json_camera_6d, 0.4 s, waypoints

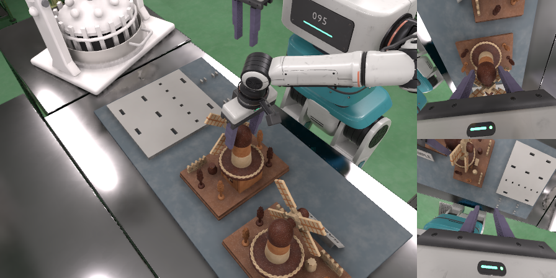R 103 -279 1069, 6 64 76, -73 -49 47, 43. L 86 -8 1019, -6 51 86, -80 49 -35, 68. Base. Camera 997, -6 -64 -77
{"right": {"position": [0.103, -0.279, 1.069], "rotation": [-0.683, 0.585, -0.438, -0.728, -0.494, 0.475], "gripper": 0.043}, "left": {"position": [0.086, -0.008, 1.019], "rotation": [0.599, 0.708, -0.375, -0.799, 0.492, -0.346], "gripper": 0.068}, "base": [0.000, 0.000, 0.000]}

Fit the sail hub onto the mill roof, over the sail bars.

{"right": {"position": [0.103, -0.280, 1.069], "rotation": [-0.683, 0.585, -0.438, -0.728, -0.494, 0.475], "gripper": 0.043}, "left": {"position": [0.087, -0.016, 1.005], "rotation": [0.599, 0.708, -0.375, -0.799, 0.492, -0.346], "gripper": 0.068}, "base": [0.000, 0.000, 0.000]}
